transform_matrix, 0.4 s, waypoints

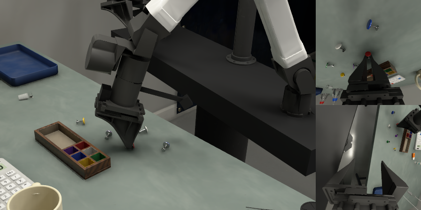R 236 -105 968, 22 40 -89, 92 23 33, 75. L 425 165 817, 29 -9 -95, 41 91 4, 12. Camera 809 858 1328, -49 -74 -47, -84 54 2
right matrix: -0.337 0.915 0.220 0.236 0.888 0.232 0.398 -0.105 0.313 0.329 -0.891 0.968; gripper: 0.075
left matrix: -0.865 0.406 0.294 0.425 0.399 0.913 -0.088 0.165 -0.305 0.041 -0.952 0.817; gripper: 0.012

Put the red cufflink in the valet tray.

right matrix: -0.338 0.915 0.220 0.236 0.888 0.232 0.398 -0.105 0.313 0.329 -0.891 0.968
left matrix: -0.861 0.406 0.305 0.427 0.398 0.913 -0.092 0.164 -0.316 0.042 -0.948 0.821; gripper: 0.001
